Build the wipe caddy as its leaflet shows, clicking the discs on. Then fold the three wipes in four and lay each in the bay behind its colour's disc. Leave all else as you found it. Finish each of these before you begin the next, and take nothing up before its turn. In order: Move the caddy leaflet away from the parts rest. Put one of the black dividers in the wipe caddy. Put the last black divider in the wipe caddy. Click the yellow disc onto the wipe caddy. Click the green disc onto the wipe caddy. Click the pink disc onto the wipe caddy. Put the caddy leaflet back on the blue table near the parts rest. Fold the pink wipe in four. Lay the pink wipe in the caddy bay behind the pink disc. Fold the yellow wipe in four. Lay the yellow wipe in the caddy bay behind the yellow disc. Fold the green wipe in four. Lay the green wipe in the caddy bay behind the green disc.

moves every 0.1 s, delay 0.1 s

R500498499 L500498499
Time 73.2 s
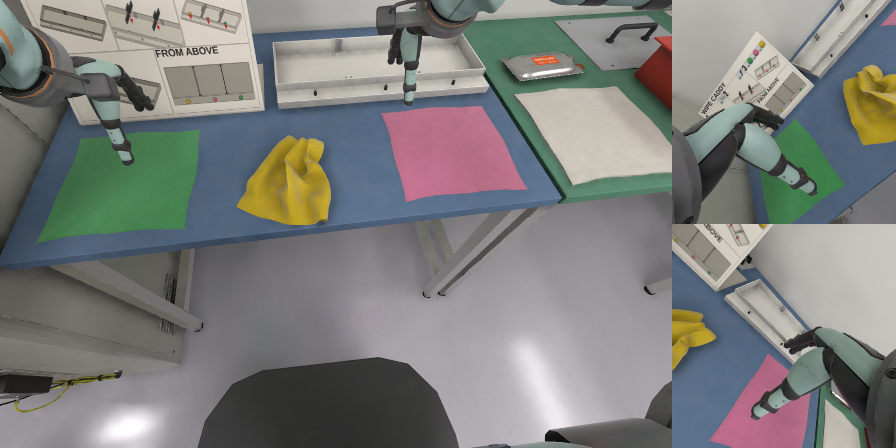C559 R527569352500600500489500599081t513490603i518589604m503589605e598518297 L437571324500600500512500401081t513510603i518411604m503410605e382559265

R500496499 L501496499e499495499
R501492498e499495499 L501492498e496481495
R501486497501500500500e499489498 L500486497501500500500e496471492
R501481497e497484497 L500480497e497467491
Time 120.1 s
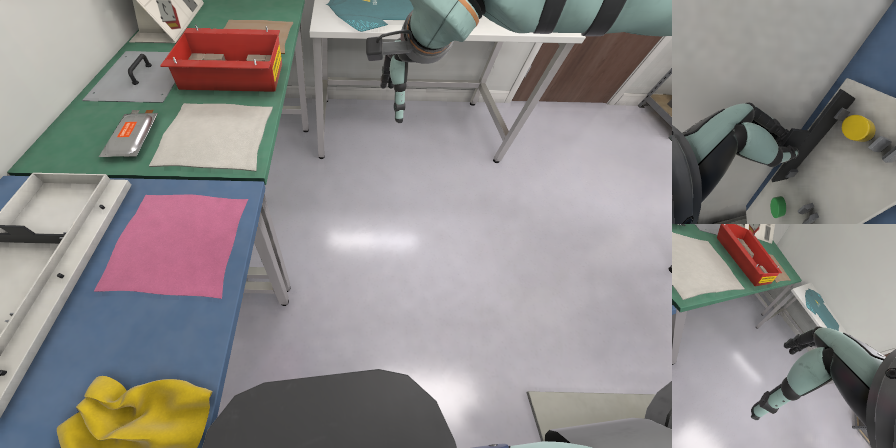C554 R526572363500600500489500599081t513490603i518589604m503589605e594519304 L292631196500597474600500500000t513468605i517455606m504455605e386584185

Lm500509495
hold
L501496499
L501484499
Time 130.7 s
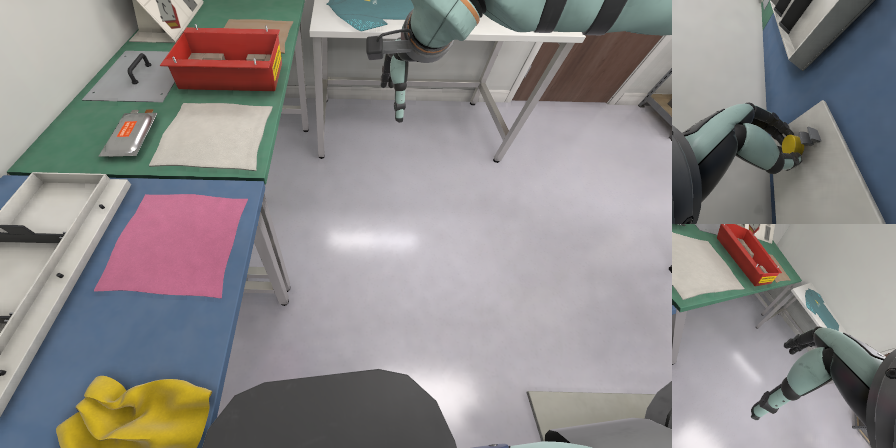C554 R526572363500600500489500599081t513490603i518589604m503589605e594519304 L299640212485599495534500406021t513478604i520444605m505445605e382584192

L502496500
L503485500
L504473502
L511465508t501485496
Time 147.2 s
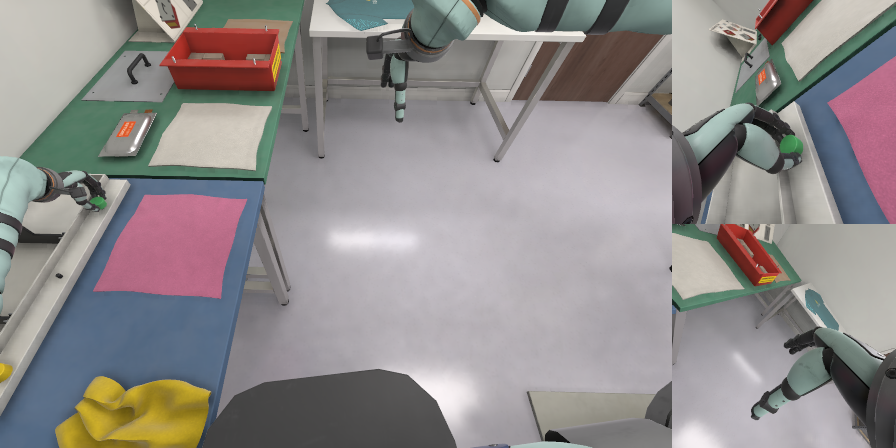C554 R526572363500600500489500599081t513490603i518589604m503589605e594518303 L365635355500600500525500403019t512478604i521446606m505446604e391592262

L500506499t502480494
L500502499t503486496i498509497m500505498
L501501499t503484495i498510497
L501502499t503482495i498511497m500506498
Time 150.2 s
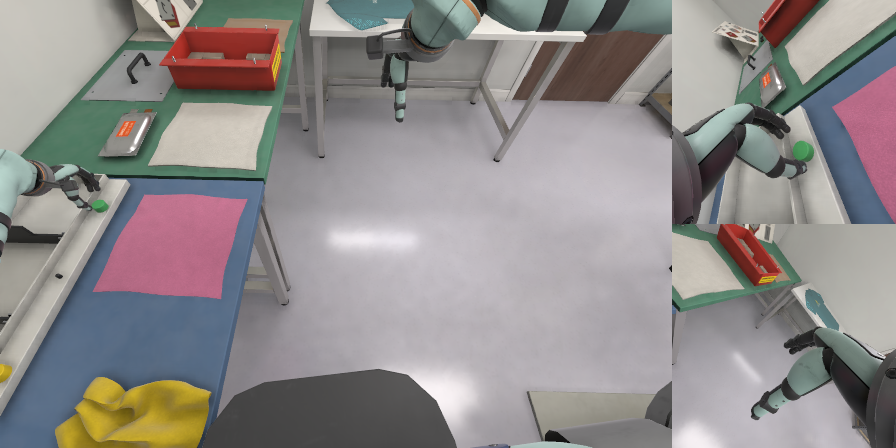C554 R526572362500600500489500599081t513490603i518589604m503589605e594518303 L364624350500600500529500404044t513489605i520433605m505432605e388591258

L489476458500490500500e485504466
L486489450499489500500
L485494447499488500500
L485495447499487500500
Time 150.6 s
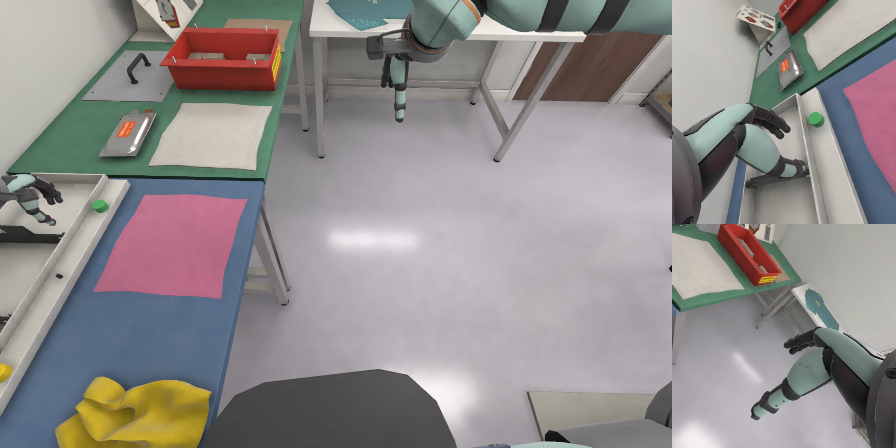C554 R526572363500600500489500599081t513490603i518589604m503589605e594518303 L358619329499600500545501411044t513489605i520433605m505432605e382593240

L485495447499487500500
L485495447499488500500
L486495446499488500500e499500457
L486495446499487500500
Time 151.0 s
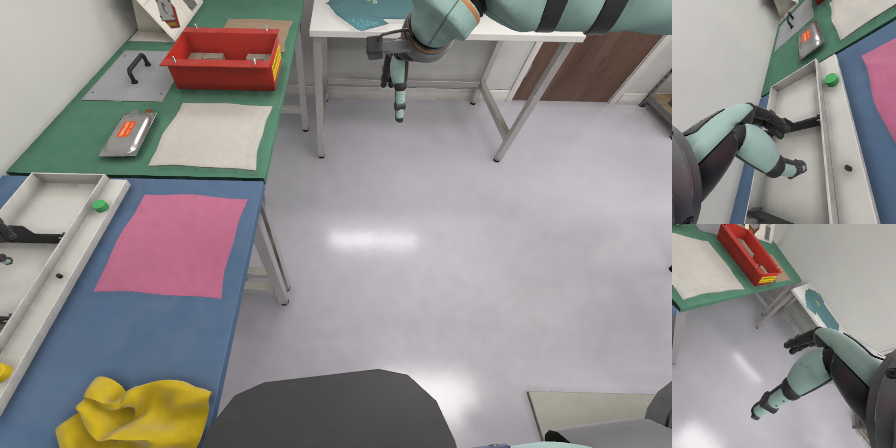C554 R526572363500600500489500599081t513490603i518589604m503589605e594518303 L351618306499600500561501421044t513489605i520433605m505432605e380592219

L485496447499486500500
L484497447499485500500
L484497447499484500500
L485497447499483500500
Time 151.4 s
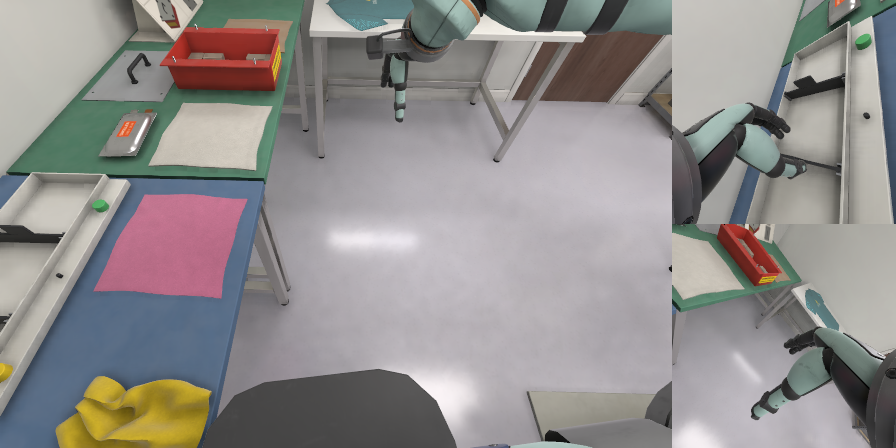C554 R526572363500600500489500599081t513490603i518589604m503589605e594519304 L344616283499600500578500437044t513489605i520433605m505432605e383591201

L485498447498483500500e513500469
L484499446498482500500
L483499446499481500500
L483500447499480500500
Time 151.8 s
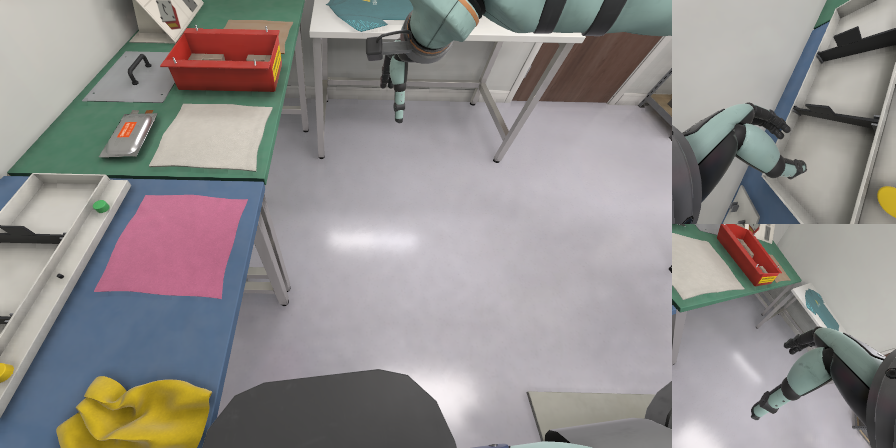C554 R526572363500600500489500599081t513490603i518589604m503589605e594519304 L337617260500600498592500460044t513489605i520433605m505432605e389592188

L484500447499479500500
L484500447498478500500
L483501446498478500500
L483501446499478501500
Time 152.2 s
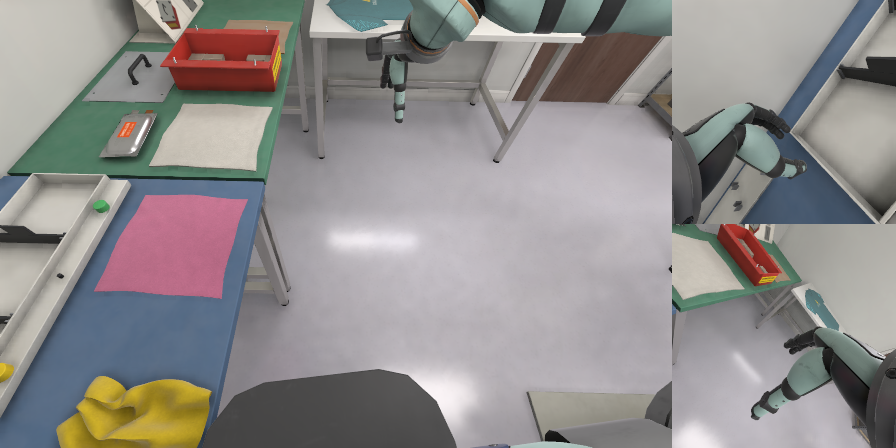C554 R526572363500600500489500599081t513490603i518589604m503589605e594519304 L330617237501600497600499492044t513489605i520433605m505432605e395591178

L483501446499478501500
L484500447499479500500
L484501446498479500500
L483501446498478500500
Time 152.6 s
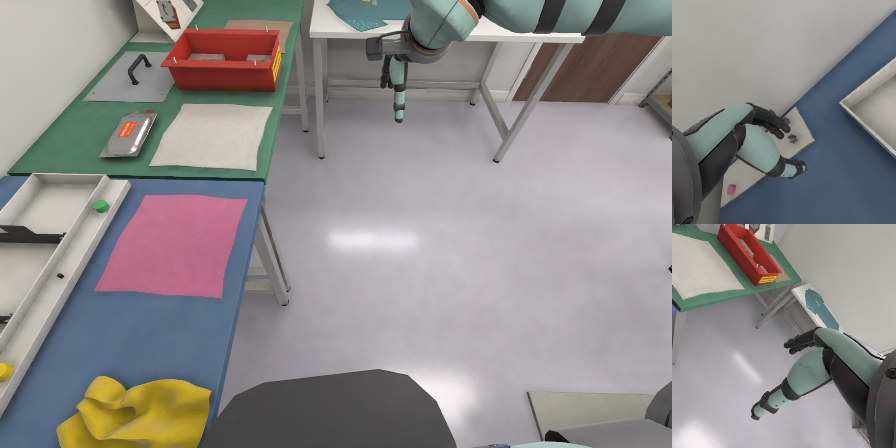C554 R526572363500600500489500599081t513490603i518589604m503589605e594519304 L323618217502600497598499520044t513489605i520433605m505432605e399590173

L484501446499478500500
L485501446499479501500
L487500445499479501500
L489500444499480500500
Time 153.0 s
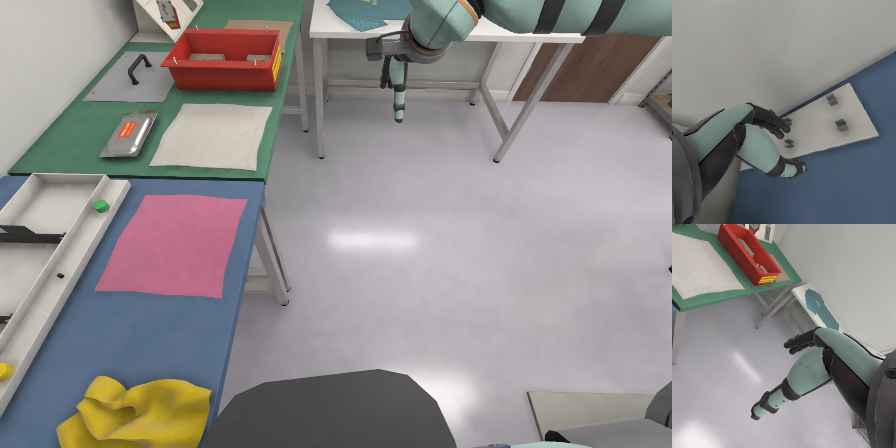C554 R526572363500600500489500599081t513490603i518589604m503589605e594519304 L316619191503600497585499553044t513489605i520433605m505432605e400588171

L491501444499481500500
L492501444499481500500
L493501445499482501500
L494502446499484501500
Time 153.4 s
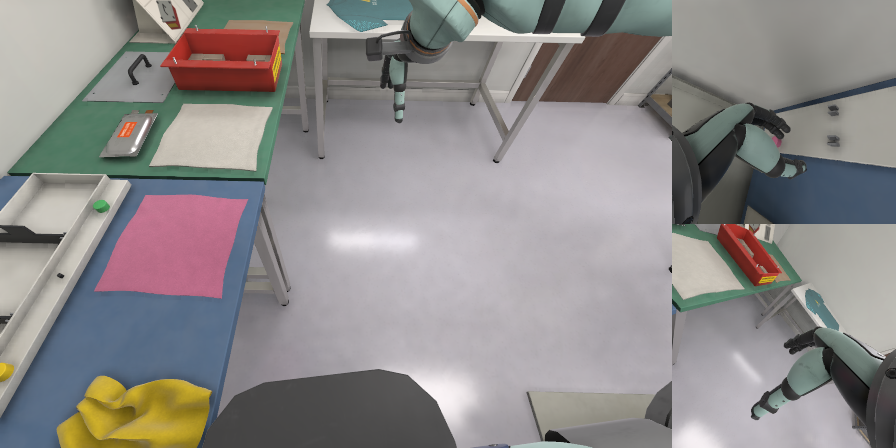C554 R526572363500600500489500599081t513490603i518589604m503589605e594519304 L312620167504600497567499574044t513489605i520433605m505432605e399585170

L495506449499487500500
L495510454499490500500
L494514461499494501500
L494517467
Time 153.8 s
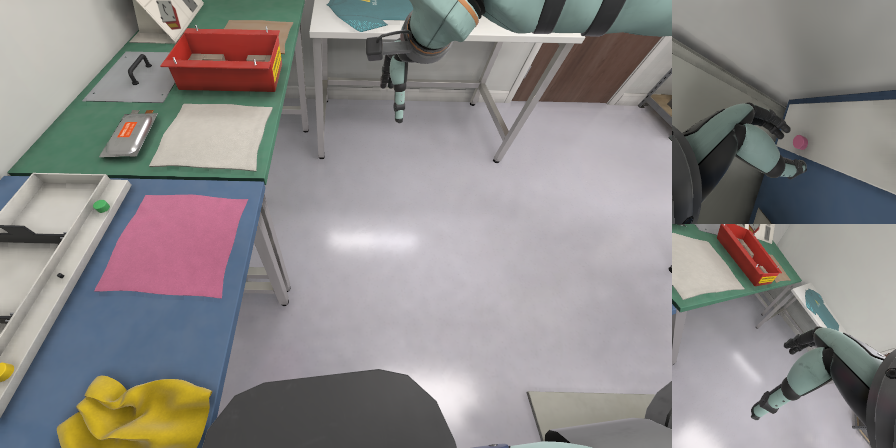C554 R526572363500600500489500599081t513490603i518589604m503589605e594519304 L310624150505600498558499582044t513489605i520433605m505432605e396581170

L495514475
L497511482
L499506490
L501501496
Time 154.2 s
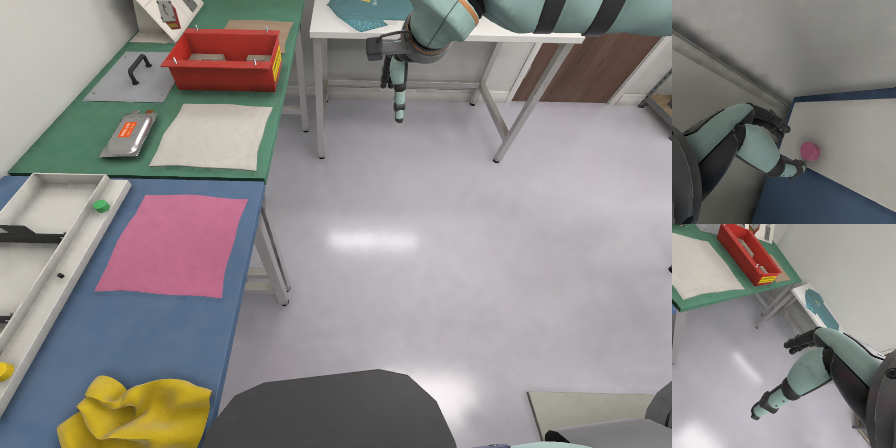C554 R526572363500600500489500599081t513490603i518589604m503589605e594519304 L308630142505600497558500582044t513489605i520433605m505432605e393579172

hold
hold
L500506499t500497500i500503500m500503500
L498514499t500495500i500505500m500505500
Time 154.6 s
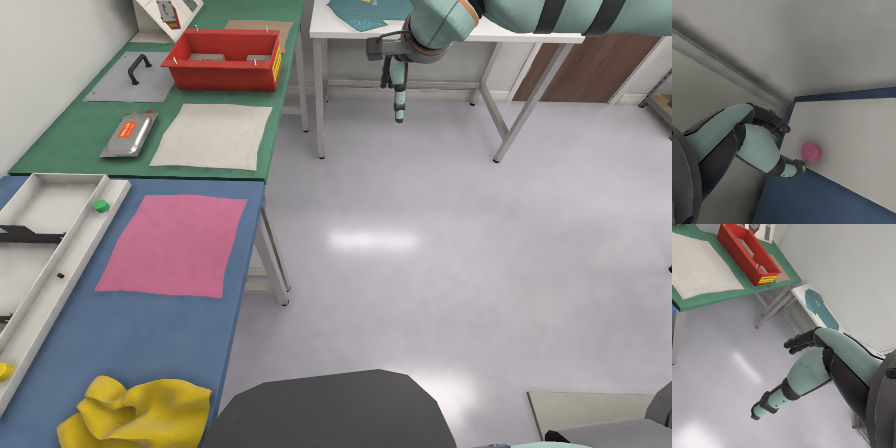C554 R526572363500600500489500599081t513490603i518589604m503589605e594519304 L307631142504600497558500582043t513488605i520433605m505433605e393580173

L499517499
L500516500t500495500i500505500m500505500
L501513500t500496500i500505500m500505500
L501509500t500496500i500505500
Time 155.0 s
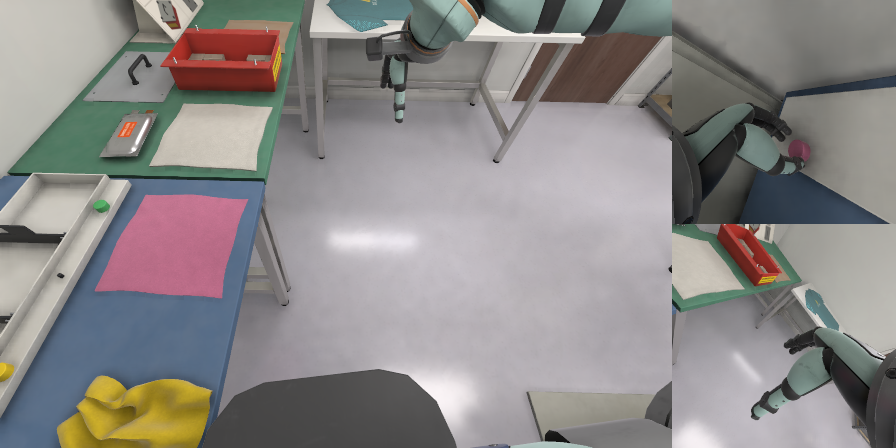C554 R526572363500600500489500599081t513490603i518589604m503589605e594519304 L307638142505600497558500582031t513483605i520439605m505439605e391581176

L501504499t500496500i500505500m500505500
Lt500495500i500505500m500505500
Lt500495500i500505500
Lt500500499i501500500
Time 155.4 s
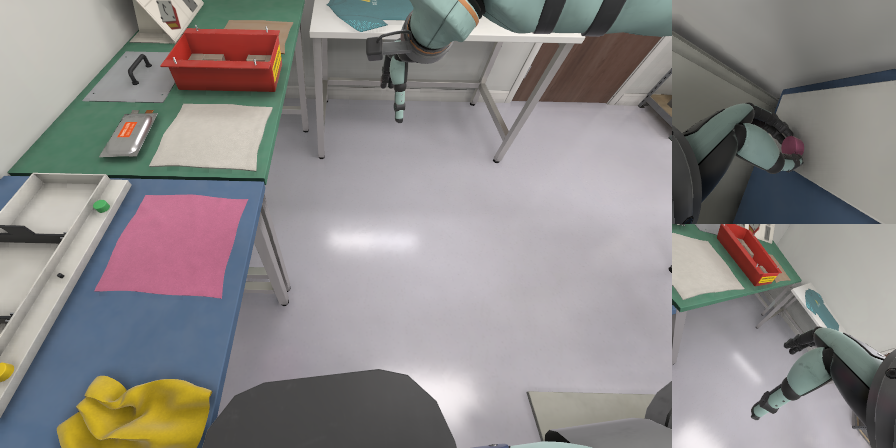C554 R526572363500600500489500599081t513490603i518589604m503589605e594519304 L307640142504600497558500582024t513480605i520444606m505444605e391582177

Lt500492498i500503499m500503499
Lt501484496i499507498m500506498
Lt502478493i498510497m500509496
Lt502480494
Li498511497m500511496
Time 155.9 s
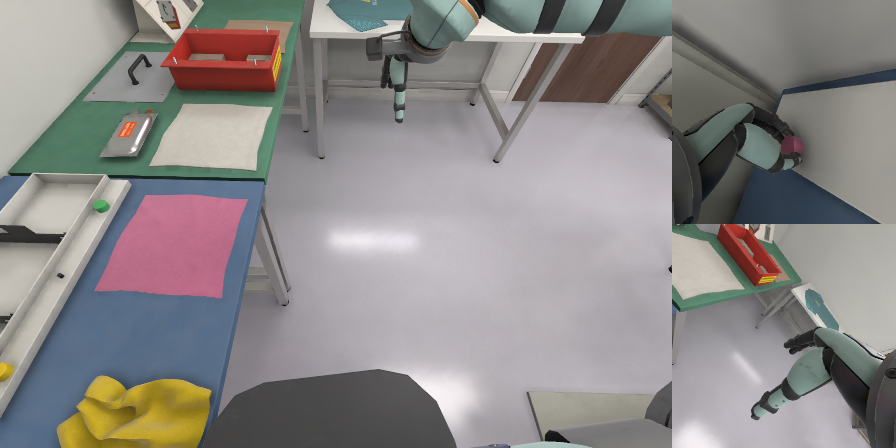C554 R526572363500600500489500599081t513490603i518589604m503589605e594519304 L307640142504600497558500582020t513477604i520445605m505444605e391582177

hold
L502496500
L502485501t501481494
L502473504
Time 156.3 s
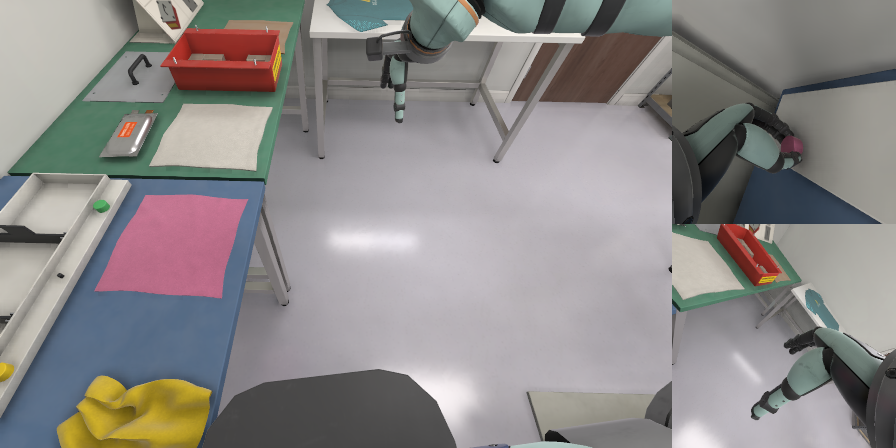C554 R526572363500600500489500599081t513490603i518589604m503589605e594519304 L307637142504600497558500582020t513477604i520445605m506444605e392581175

L505465514500503500500
L508462525500507500500
L511472536501511500500
L512485545501514500500e515507490
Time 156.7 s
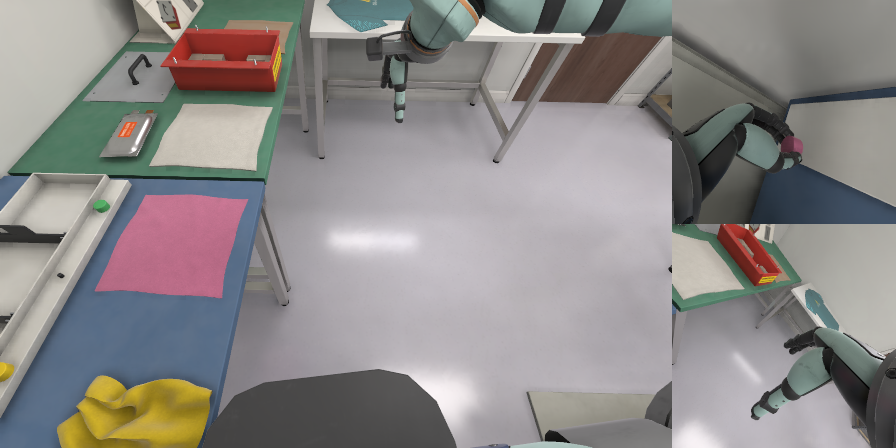C554 R526572364500600500489500599081t513490603i518589604m503589605e594519304 L310624153503600496565501576020t513477604i520445605m506444605e399582169

L512492550500516499500e513508494
L513494551501517499500
L514495551501517499500
L514494550501517499500
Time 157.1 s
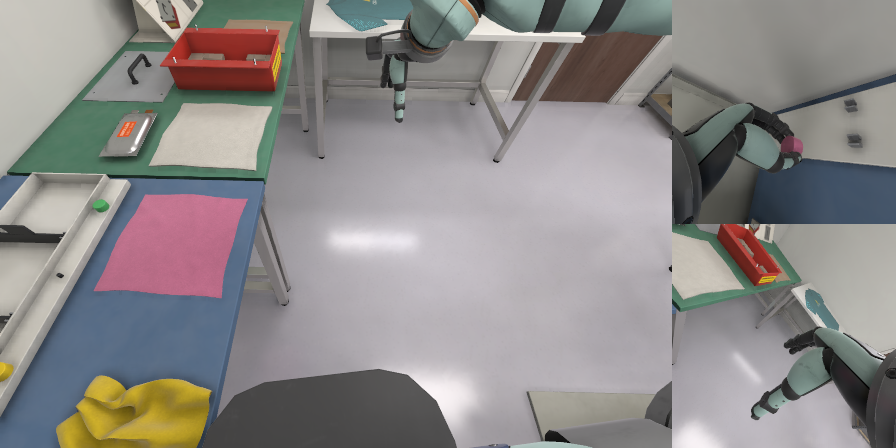C554 R526572363500600500489500599081t513490603i518589604m503589605e594519304 L314621172502600495580501560020t513477604i520445605m506444605e404586167

L515495550501518499500
L515495550501519499500
L516496550501519499500
L517497550501519500500
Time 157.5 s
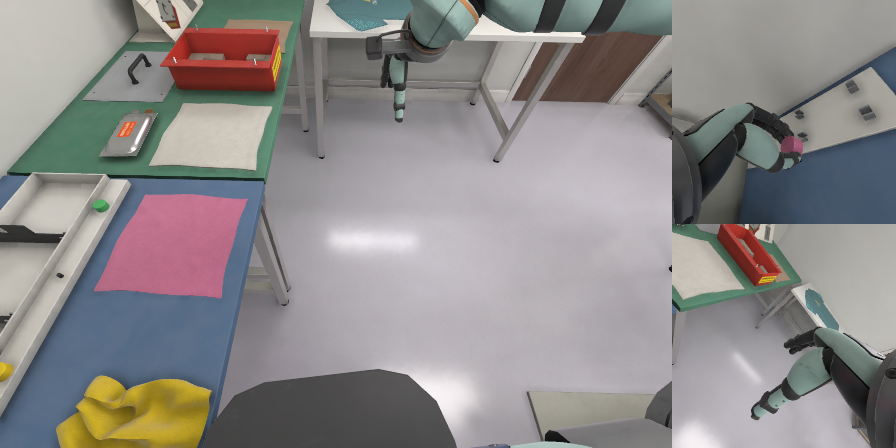C554 R526572363500600500489500599081t513490603i518589604m503589605e594519304 L320619195502600494593501536020t513477604i520445605m506444605e405588168

L518498550501520500500
L518498550501521499500
L519498549501521499500
L520499549501522499500
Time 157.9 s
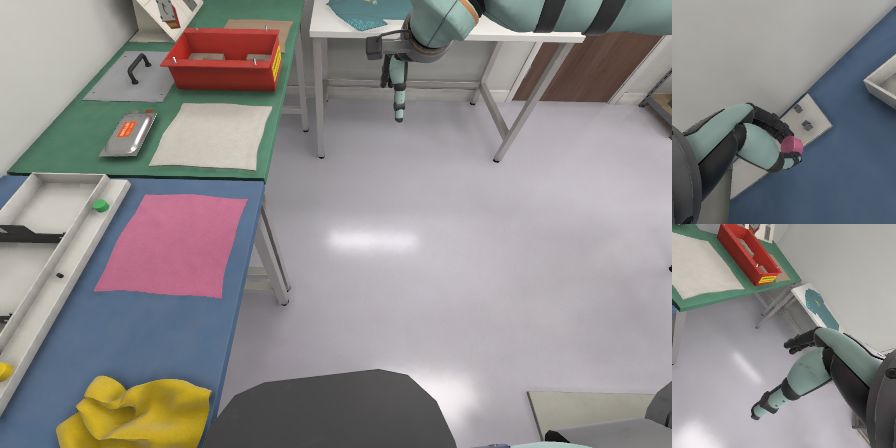C554 R526572363500600500489500599081t513490603i518589604m503589605e594519304 L327619217500600494600501506020t513477604i520445605m506444605e403590170

L520499549501522499500
L520499548501522500500
L520499548501522500500
L520499549501522499500
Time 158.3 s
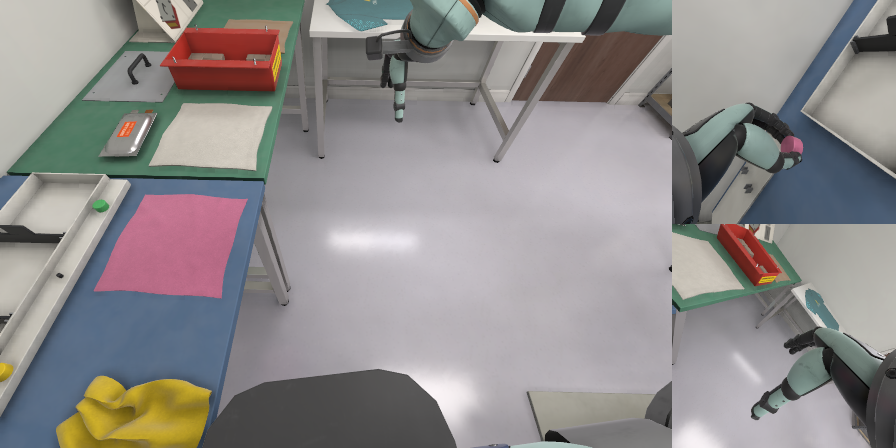C554 R526572363500600500489500599081t513490603i518589604m503589605e594519304 L337619241498600494595500469020t513477604i520445605m506444605e399591175

L520499549501522499500
L520499549501522500500
L520499549501523500500
L520499548501523500500
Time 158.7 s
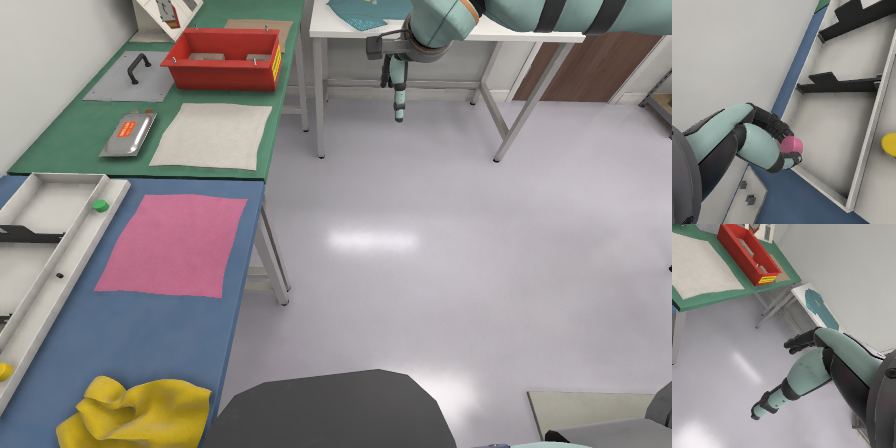C554 R526572363500600500489500599081t513490603i518589604m503589605e594519304 L344620260497600495582500443020t513477604i520445605m506444605e392591183

L520499548501522500500
L520498549501522499500
L520498549501522499500e485502534
L520499548501522500500
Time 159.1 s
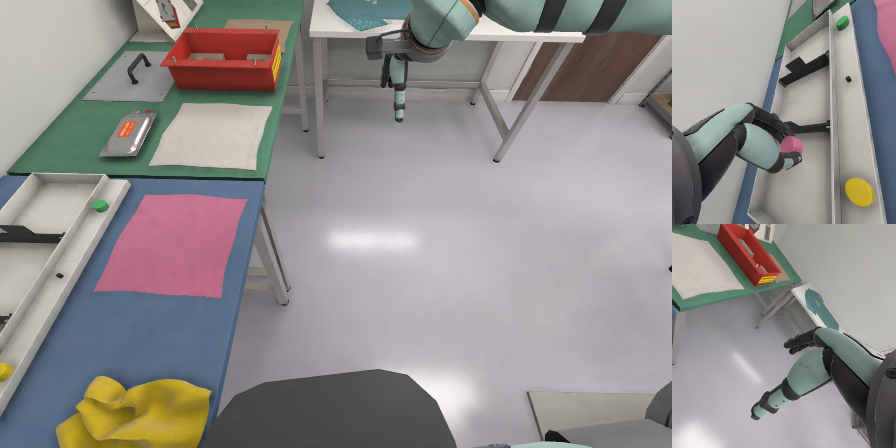C554 R526572363500600500489500599081t513490603i518589604m503589605e594519304 L352620282496600496559499419020t513477604i520445605m506444605e384591196

L520500548501521500500
L519500546501520500500
L517505540501516500500
L514511532501510500500
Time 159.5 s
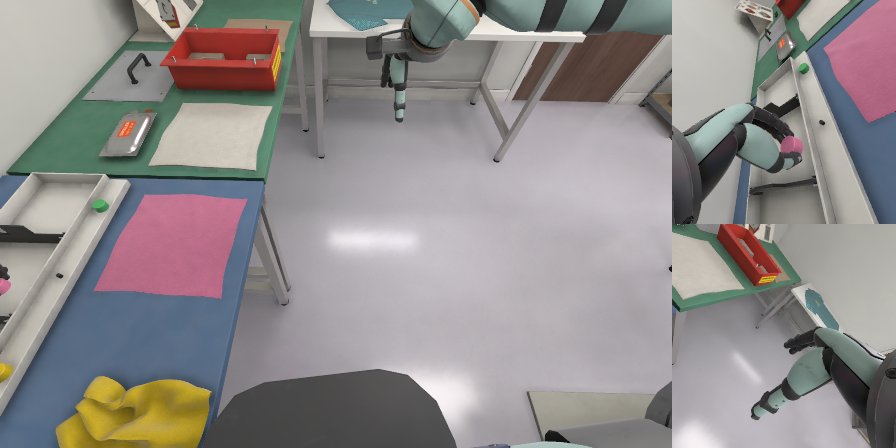C554 R526572363500600500489500599081t513490603i518589604m503589605e594518304 L360621302495600498532499405020t513477604i520445605m506444605e380591211

L509512523501505500500e505512523
L506510515
L504505507
L502501501
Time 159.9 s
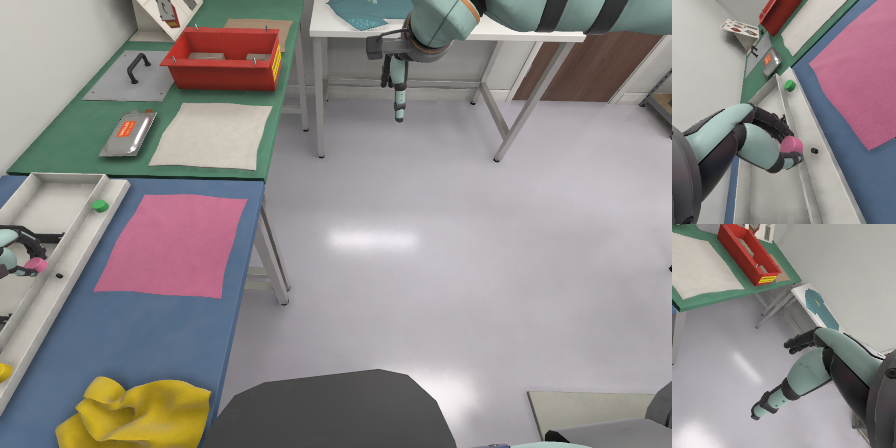C554 R526572363500600500489500599081t513490603i518589604m503589605e594518303 L363627311495600498525500403020t513477604i520445605m506444605e382595218

hold
hold
hold
L503506497
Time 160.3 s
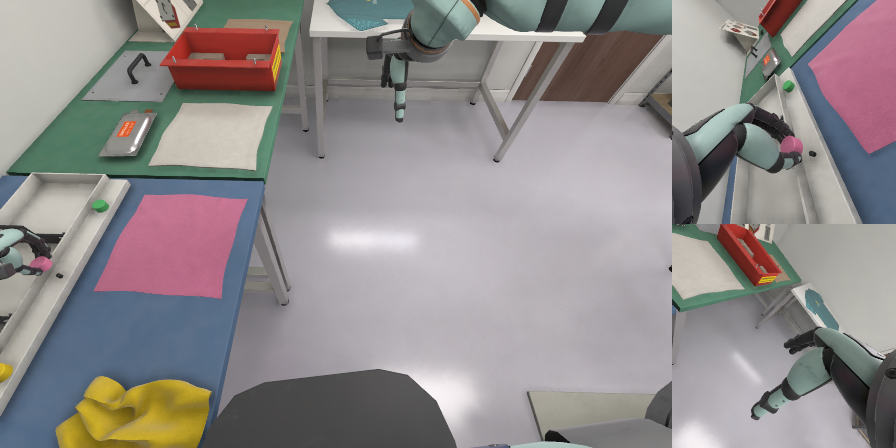C554 R526572363500600500489500599081t513490603i518589604m503589605e594518303 L363627312495600499525500403020t513477604i520445605m506444605e382595218

L506513496
L505513496
L503511497
L501506499
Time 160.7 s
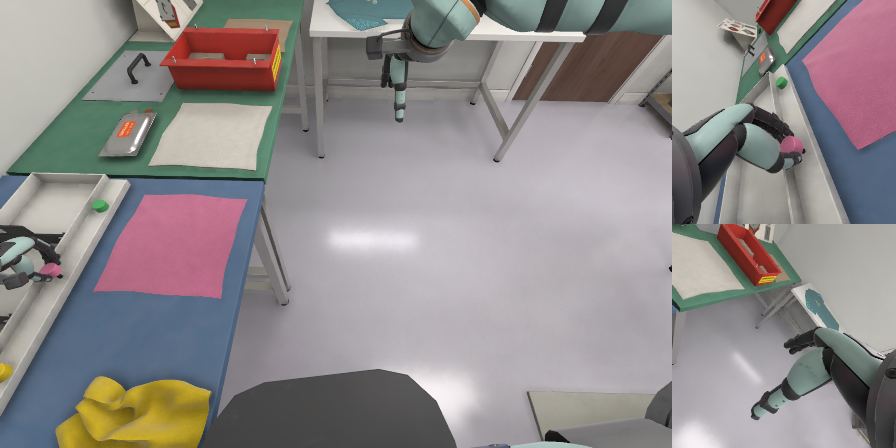C554 R526572363500600500489500599081t513490603i518589604m503589605e594518303 L365633311495600499525500403020t513477604i520445605m506444605e384598216

L501501500
L501500499t502481494i499509497m499511495
L501501499
L501502499
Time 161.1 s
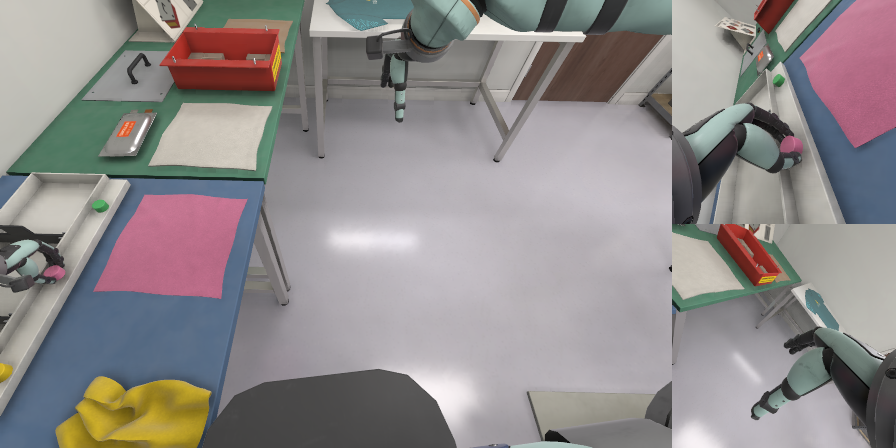C554 R526572363500600500489500599081t513490603i518589604m503589605e594518303 L365635311495600499525500403020t514477604i520446605m505445605e385599216

L501502499
L501502499
L501502499
L501502499
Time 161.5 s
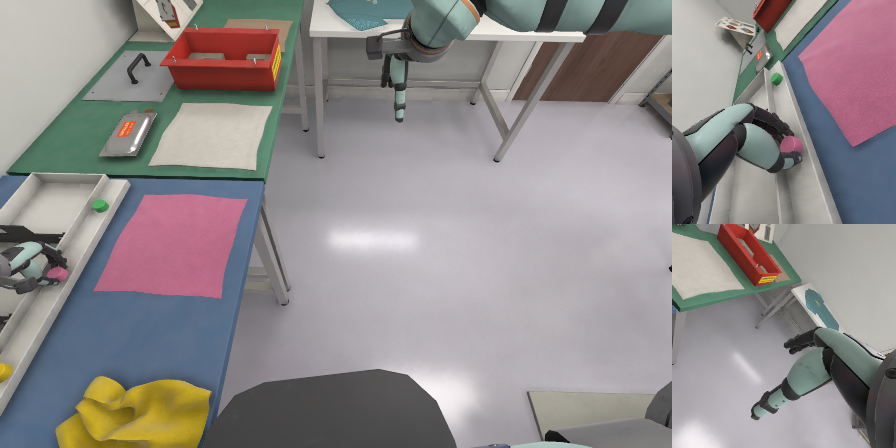C554 R526572363500600500489500599081t513490603i518589604m503589605e594518303 L365636311495600499525500403019t514477604i520446605m505445605e385599216

L501501499
L500501499
L500501499
L501499499
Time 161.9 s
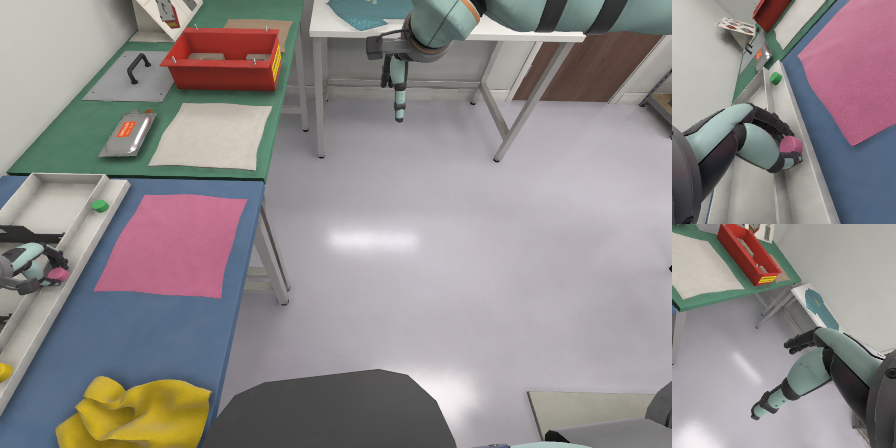C554 R526572363500600500489500599081t513490603i518589604m503589605e594519304 L365637311495600499525500403019t514477604i520446605m505445604e385599217

L501498499
L500497499
L500495499
hold
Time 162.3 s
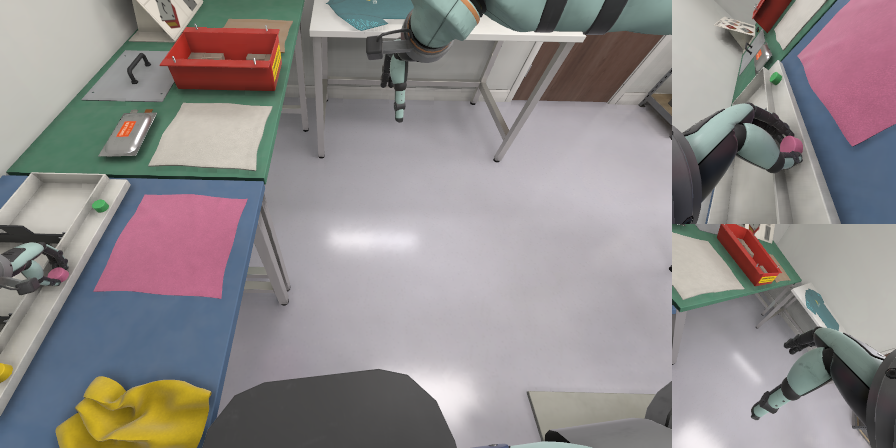C554 R526572363500600500489500599081t513490603i518589604m503589605e594518303 L365637311495600499525500403020t514478604i520446605m505445604e385599216

hold
L501498499
Lt499480494m500509497
hold
hold
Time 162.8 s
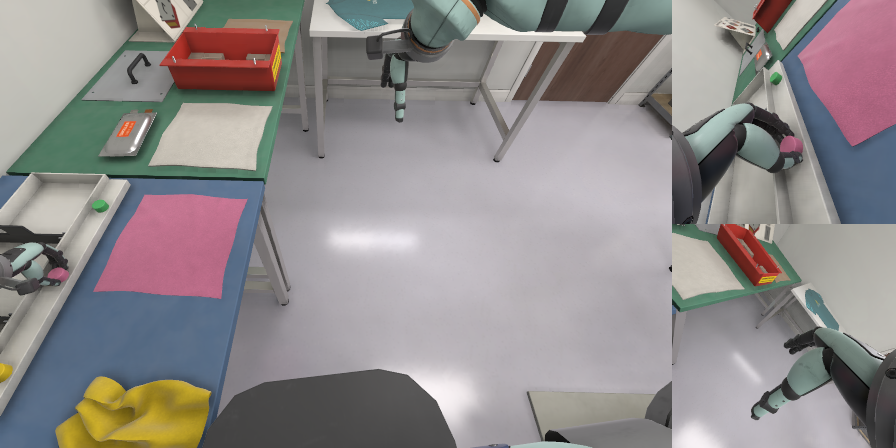C554 R526572363500600500489500599081t513490603i518589604m503589605e594518303 L365637311495600499525500403021t514479605i520445605m505444605e385599216

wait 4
Lt500481494
Lt500491498i499504499m500505499
Lt500501500i500499500m500500501
Lm500499500
Lt500501500i500498500m500498500
Lt500501500i500498500m500498499
Lt500503500i500497500m500497500
Lt499509499i500491500m500491500
Lt499512499i500487500m500487500
Lm500490500
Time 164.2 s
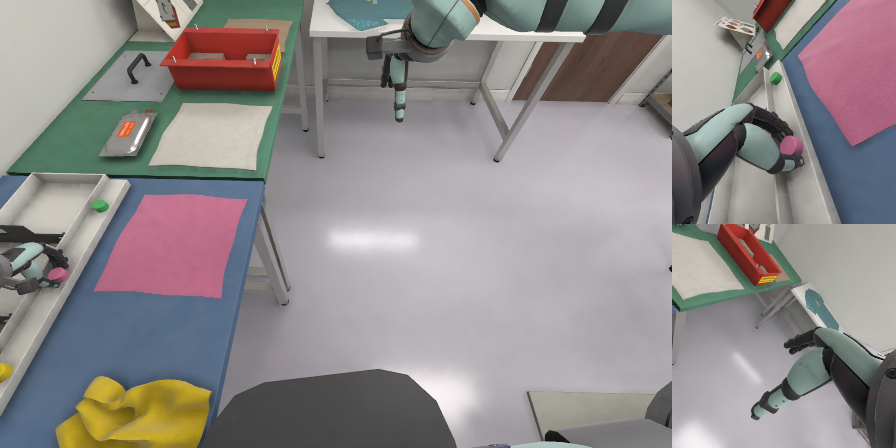C554 R526572363500600500489500599081t513490603i518589604m503589605e594518303 L365637311495600499525500403038t513487604i520436605m505435605e385599216

Lm500494500
Lt500502500
hold
hold
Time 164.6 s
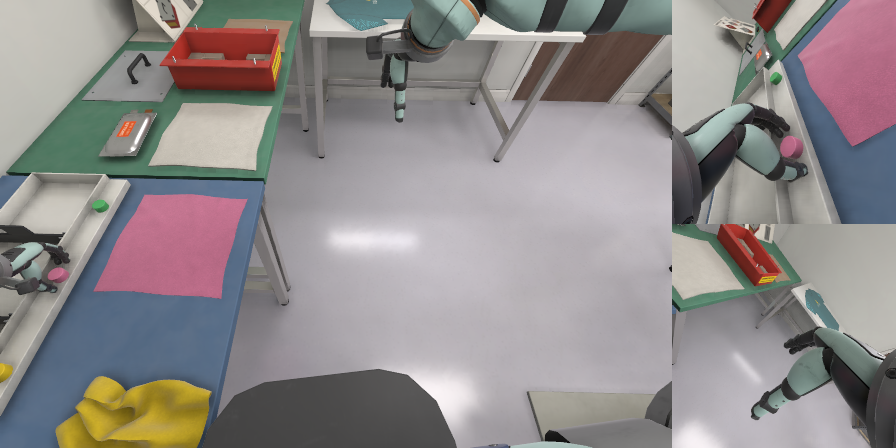C554 R526572363500600500489500599081t513490603i518589604m503589605e594518303 L365637311495600499525500403050t513492604i520430605m505430605e385599216

hold
L501491499
L501478499
L499466497500498500500
L495458494500494500500
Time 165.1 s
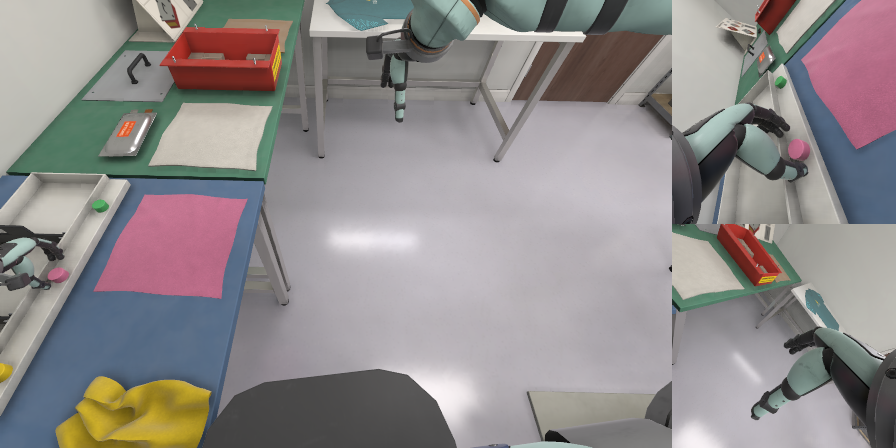C554 R526572363500600500489500599081t513490603i518589604m503589605e594518303 L365628310495600499527500404050t513492604i520430605m505430605e382595216

L489458487500487499500
L482462479501480499500
L478466475501476499500e493486488
L476468474501474499500
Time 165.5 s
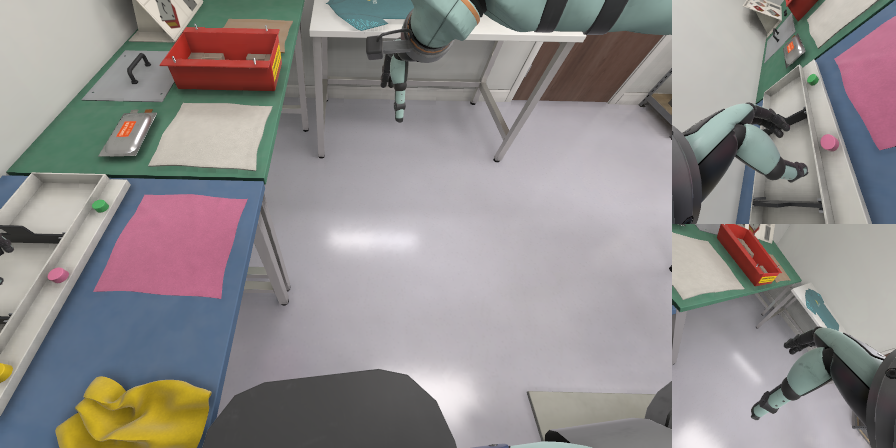C554 R526572363500600500489500599081t513490603i518589604m503589605e594518303 L357612302497600499552501415050t513492604i520430605m505430605e378587212

L476468473501473499500
L476468473501472499500
L478471475500474499500
L480473477500477499500
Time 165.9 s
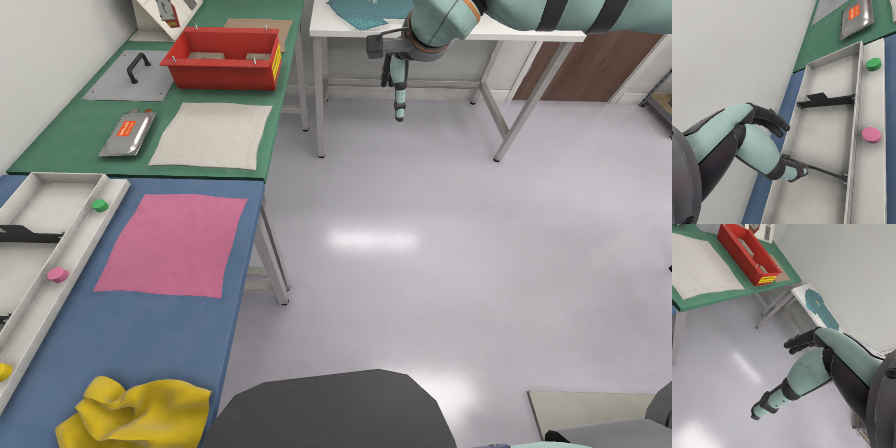C554 R526572363500600500489500599081t513490603i518589604m503589605e594518304 L347599291499600500581501442050t513492604i520430605m505430605e375579207

L484478482500482499500
L489485487500487500500
L494490492500492500500
hold
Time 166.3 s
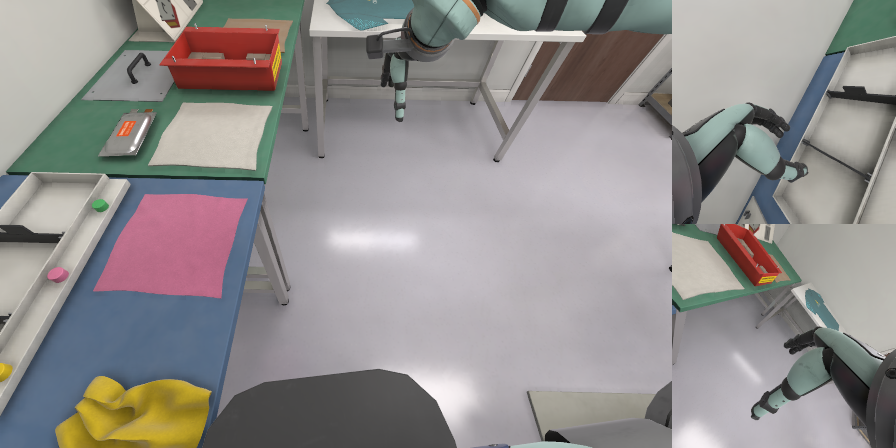C554 R526572363500600500489500599081t513490603i518589604m503589605e594518304 L341592285500600501592500460050t513492604i520430605m505430605e373573206

hold
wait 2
L501498498
hold
hold
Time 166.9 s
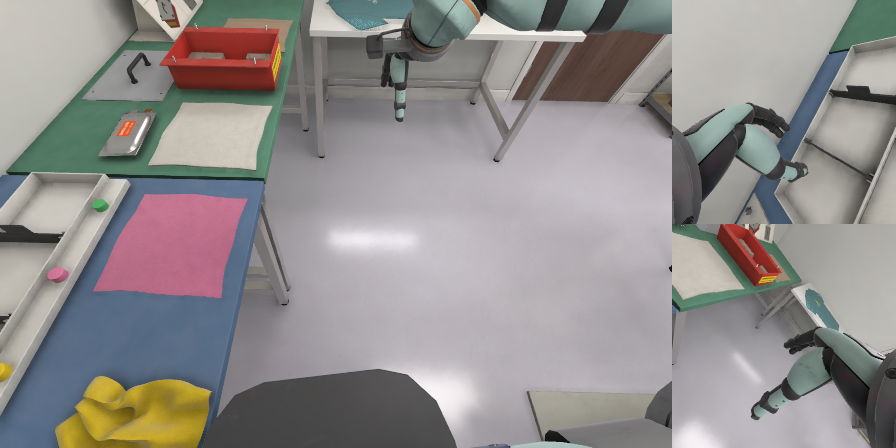C554 R526572363500600500489500599081t513490603i518589604m503589605e594518303 L341592285500600500592500461050t513492604i520430605m505430605e373573206

hold
Li499498500
Lt500505501i499493501m500496501
Lt500511501i498490501m499490501
Lt500516499i498485499m499484500
Lt500514498i498490499m498485499
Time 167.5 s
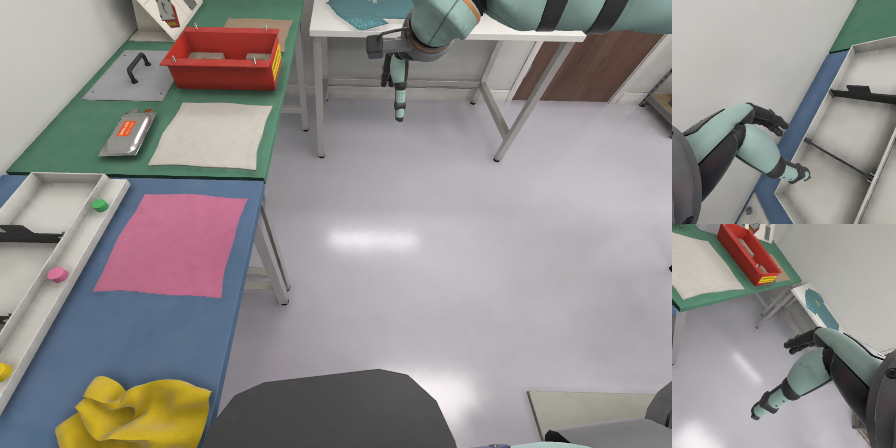C554 R526572363500600500489500599081t513490603i518589604m503589605e594518303 L341592285500600500592500461069t513502605i519420606m505421606e373573206

Li499492499
Li500496499
Lm500498500
hold
Li500499500
